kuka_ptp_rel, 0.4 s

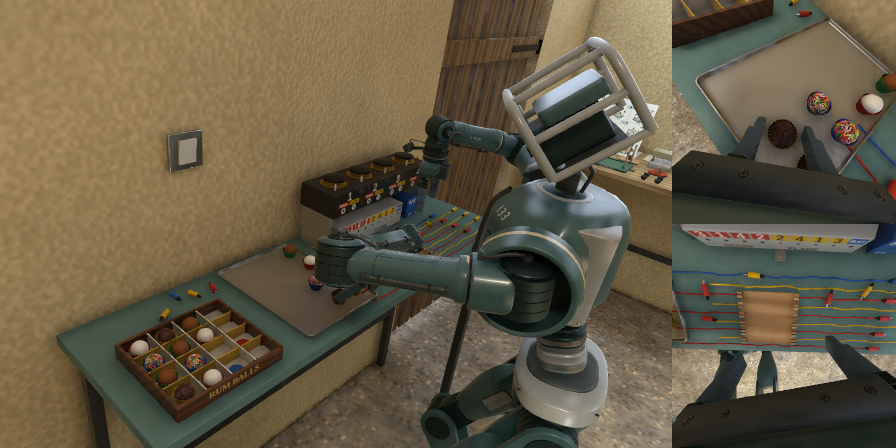R joints 96 72 -80 123 -80 103 -128, 357 -302 177, 0 -1 -100, 0 -100 1, 110. L joints 84 12 -106 112 45 -103 -52, 439 47 39, 61 28 -74, 43 -90 1, 50. Torso joints 377. Base. Camera 51 992 731, 36 -82 -45, -89 -45 10

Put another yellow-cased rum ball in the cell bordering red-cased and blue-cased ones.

L: PTP_REL {A1 -0.09, A2 -0.12, A3 -0.07, A4 0.02, A5 -0.06, A6 -0.11, A7 0.19}
L: GRIP(47.5)
